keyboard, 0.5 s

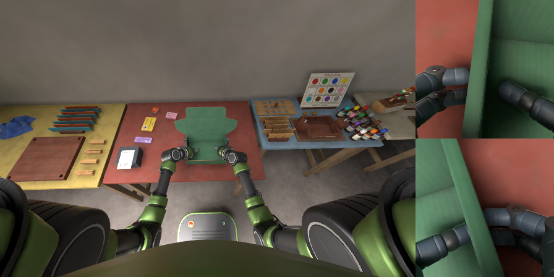R 115 865 458, 16 78 60, 97 -1 -24, 3, tips 0 -12 127, 12 6 129, -12 11 129. L -125 858 449, -7 80 59, 100 5 5, 26, tips 0 22 130, 12 -21 131, -12 -21 130. Base. Camera 881, 0 85 52, 100 0 0

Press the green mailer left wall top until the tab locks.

R> x3 L> r1 k1
